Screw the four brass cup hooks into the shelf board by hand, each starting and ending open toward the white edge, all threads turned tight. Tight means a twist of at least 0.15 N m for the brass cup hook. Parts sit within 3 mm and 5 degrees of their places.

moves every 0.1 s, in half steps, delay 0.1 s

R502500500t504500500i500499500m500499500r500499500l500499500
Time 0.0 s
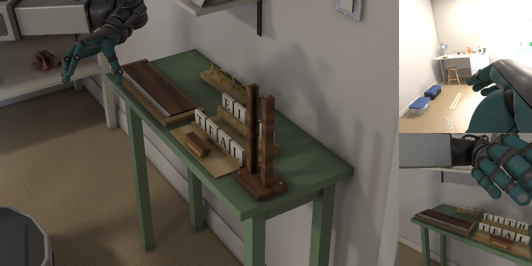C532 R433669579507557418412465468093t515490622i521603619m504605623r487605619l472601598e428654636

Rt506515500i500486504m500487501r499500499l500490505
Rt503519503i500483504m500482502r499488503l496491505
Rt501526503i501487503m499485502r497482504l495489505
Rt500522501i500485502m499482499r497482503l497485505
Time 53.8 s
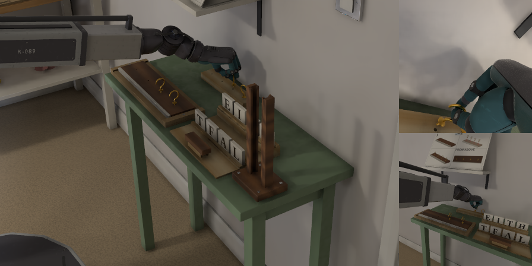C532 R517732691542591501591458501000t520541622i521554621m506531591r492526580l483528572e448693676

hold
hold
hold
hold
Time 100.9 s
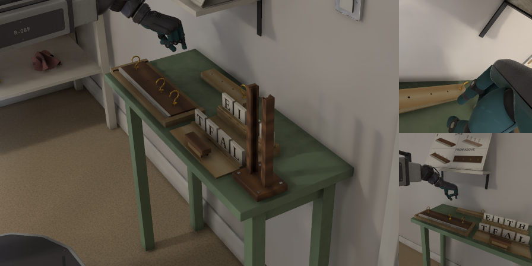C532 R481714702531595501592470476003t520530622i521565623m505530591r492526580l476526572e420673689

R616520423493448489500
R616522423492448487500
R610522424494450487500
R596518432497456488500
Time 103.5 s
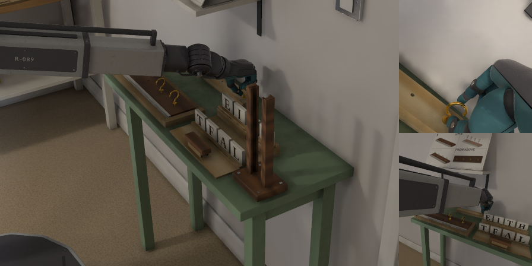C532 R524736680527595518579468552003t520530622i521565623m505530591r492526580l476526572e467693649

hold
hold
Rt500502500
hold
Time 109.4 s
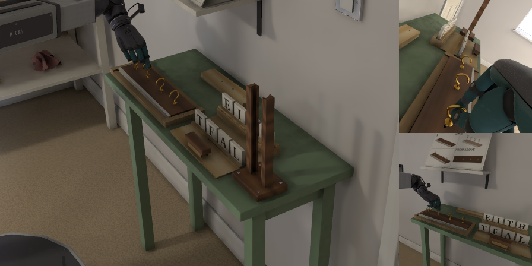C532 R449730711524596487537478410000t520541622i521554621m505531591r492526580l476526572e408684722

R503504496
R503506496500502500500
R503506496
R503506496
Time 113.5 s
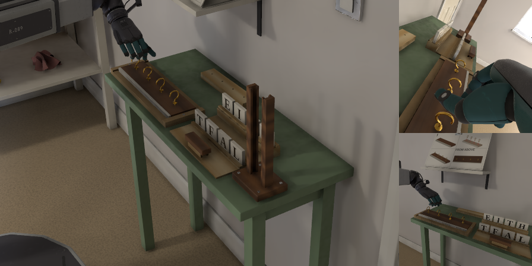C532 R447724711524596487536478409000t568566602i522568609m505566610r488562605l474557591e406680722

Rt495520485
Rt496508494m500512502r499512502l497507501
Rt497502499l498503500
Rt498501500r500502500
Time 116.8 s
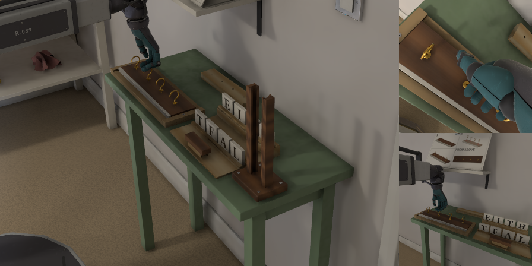C532 R441730707453584471576555536000t564595580i523571606m505573612r487568607l469561593e426672693

R499516508504544501500
R498504518506582503500i499500500
R501498524507600505500
R507498525505604507500
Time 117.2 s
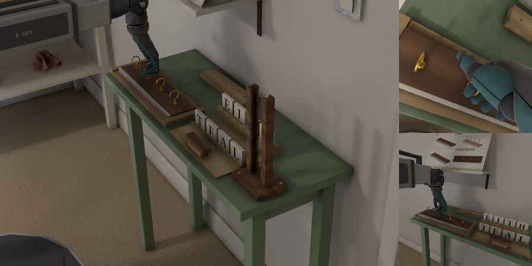C532 R440733711445583495583555504000t564595580i523570606m505573612r487568607l469561593e426673693

R513498523505606507500
R517498520505606507500
R522498515507606507500i499502500
R526496513509606507500
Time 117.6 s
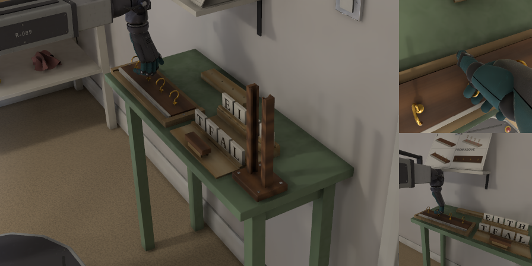C532 R443732718455580540560560448000t564595580i523569606m505573612r487568607l469561593e427673694

R527496507511606507500i498503500
R529496503511606505500
R530496496510606503500
R527498491510604501500i499503500
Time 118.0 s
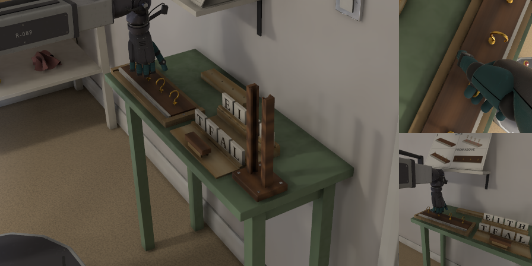C532 R450731721496575566505566425000t564595580i522570606m504573612r487568607l469561593e427673693

R524498485508604501500m501499499
R522498485508594501500
R509498493504534500500i500502501
R496496500498472500500
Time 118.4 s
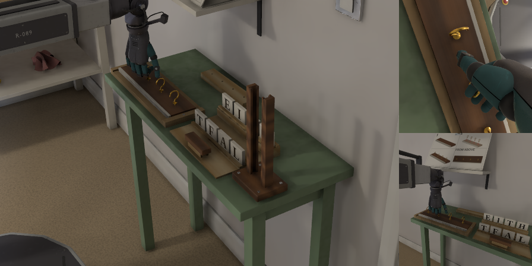C532 R456731719540571558458571443000t564595580i522571605m504574612r487568607l469561593e425674692

R496486502496464500500
R500476500m501499499
R502472498i501500500
R500474498500492500500i501499500
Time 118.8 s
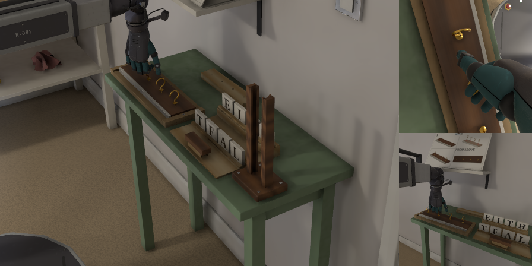C532 R455727719529572563468569435000t564595580i522572606m505573611r487568607l469561593e426670692

R494484503498454498500i501498500
R483496506494416499500m500500501
R478502503490398499500m499500501
R476502499490394499500
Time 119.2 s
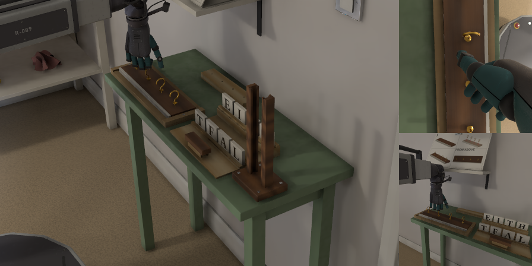C532 R451725720502574567499567426000t564595580i523571606m506573611r487568607l469561593e427668693

R475502495490392497500
R476502489491394495500
R480502482493394493500
R481502480493394493500
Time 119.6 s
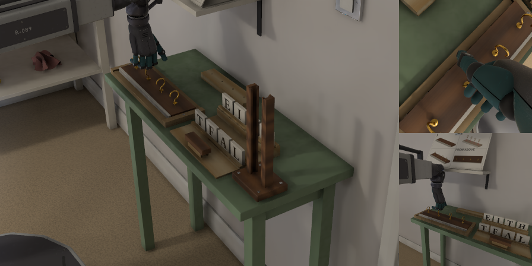C532 R444726718457579544556561444000t564595580i523571606m505573612r487568607l469561593e427668694

R487502475495394493500
R491502473495394493500
R497502472495394493500
R503502471493394495500
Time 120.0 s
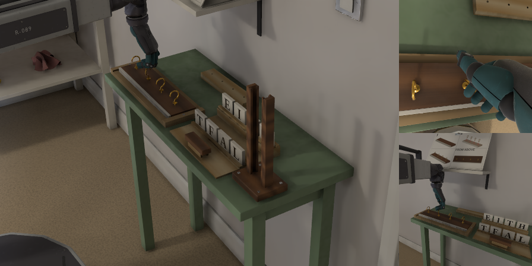C532 R441726711444583498583556500000t564595580i523571606m505573612r487568607l469561593e425668693

R508502471491396495500
R513500474491396495500
R517498478491394495500
R520498481491400495500
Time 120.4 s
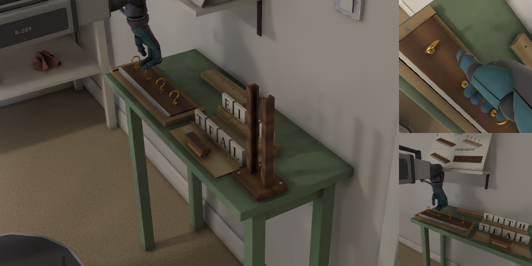C532 R443727704467583456562555557000t564595580i523571606m505573612r487568607l469561593e425668693

R515500488494438497500
hold
hold
hold
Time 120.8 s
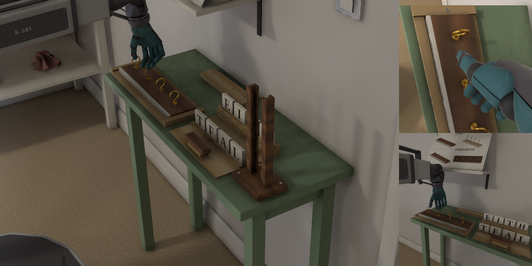C532 R446726702488582444538556574000t564595580i523571606m505573612r487568607l469561593e425668693

R502512498
R502524498
R502528500
R500526500502506500500
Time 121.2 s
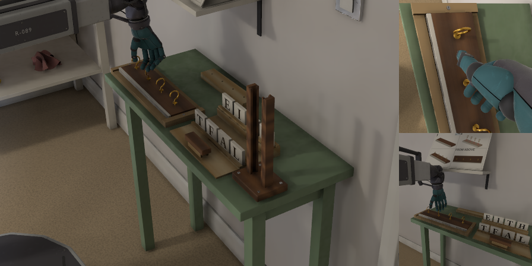C532 R446730702487582444538556573000t564595580i523571606m505573612r487568607l469561593e426672693

R493518505504542503500
R485508512509580505500
R486500518509598505500
R488498520509602505500
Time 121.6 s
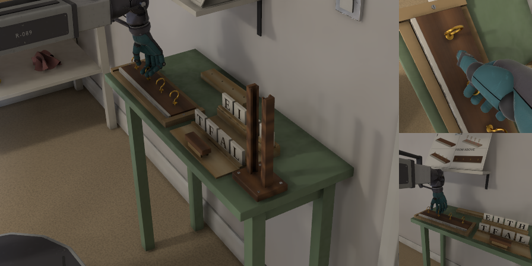C532 R443733704466583457563555555000t564595580i523570606m504573612r487568607l469561593e426674693

R493500523509602505500
R499498524509602505500i499501499m501501500
R505498526507604505500m501501500
R509498523505604505500
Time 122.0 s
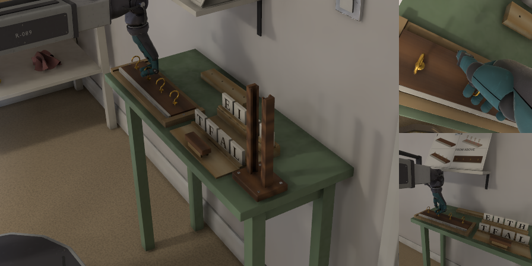C532 R440733711444583498583556501000t564595580i524570606m504573612r487568607l469561593e426674693

R515496522505604507500i498502500m501501500
R519496520507604507500
R524496513507604507500m501501500
R525496509509604507500i498502500
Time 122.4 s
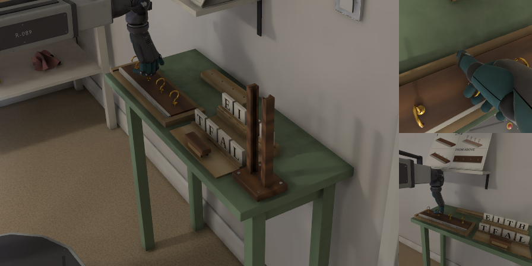C532 R443732718456580542558561446000t564595580i523570605m504573612r487568607l469561593e427674694

R529496505511604505500
R528496501511604505500i498503501
R528496495510604503500
R527496491508604501500m502501500
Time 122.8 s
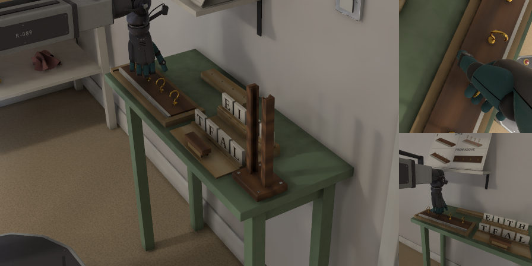C532 R450732721497574567503567426000t564595580i522570606m505573612r487568607l469561593e427674693

R524496485508602501500
R522498485506590501500
R509500491502530500500m501500499
R498498500498472498500m501499499
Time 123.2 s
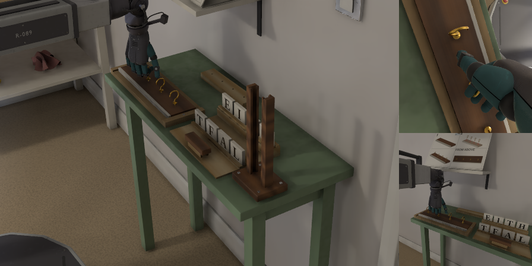C532 R456731719539571558458570443000t564595580i521571606m505574612r487568607l469561593e425674692

R496486500498466498500i500501500
R500474500500484500500
R502470498500494500500
R500474498498490500500i501499499
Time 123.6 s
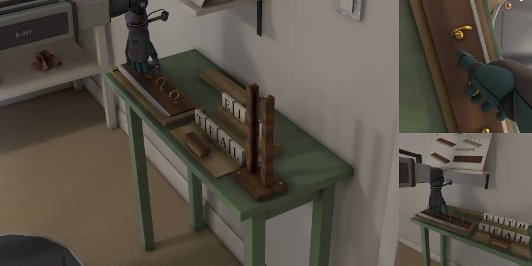C532 R455728719529571564468570436000t564595580i522573606m505574612r487568607l469561593e426670692

R490484503496454500500
R483494506494416499500i500497499m500499500
R478500503490398499500m500498500
R476500499488392497500i499496499
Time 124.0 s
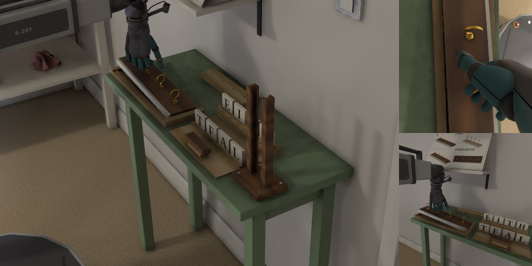C532 R451725720502574568498568426000t564595580i523573606m505574612r487568607l469561593e427669692

R475502495489392495500
R476502489491394495500
R480502482491394493500i499497499
R481500480493392493500
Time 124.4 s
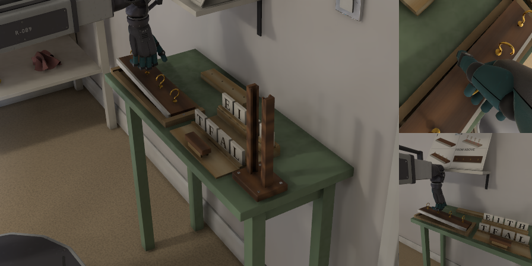C532 R444726718457579544555561444000t564595580i523571606m504572612r487568607l469561593e427669694

R487500475495392493500i499497500m502500499
R493500473495394493500
R499500472493394493500
R503500471493392493500i499499500
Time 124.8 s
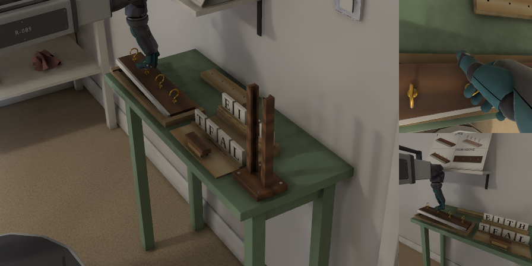C532 R441727711444583499583556499000t564595580i523570606m505572611r487568607l469561593e426669693

R509500473493392493500m501501500
R513498474491394495500
R517498478491394495500i498500499
R520498481491400495500
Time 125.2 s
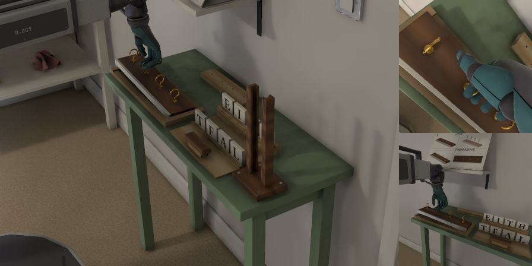C532 R443727704466583456561555557000t564595580i523570606m505573612r487568607l469561593e426669693

R515498488494438497500
R507498495498478498500
hold
R502498498
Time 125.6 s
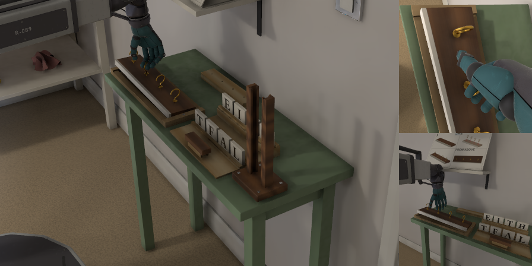C532 R446727702487582444538557573000t564595580i522570606m505574612r487568607l469561593e426669693

R502500498i500499500m500499500
R502512498i500499500
R502522498i500500501
R502526498
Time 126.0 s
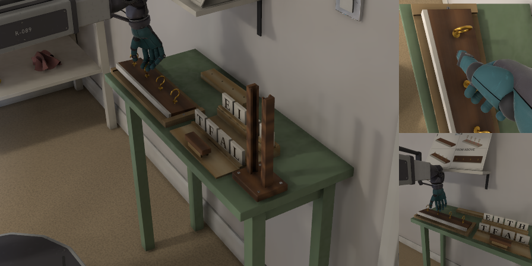C532 R446729702487582444538557573000t564595580i522569606m505573612r487568607l469561593e426671693

R500526500502506500500
R493518507504542501500i500502500
R487510512507580505500
R486502516509598505500i501502500
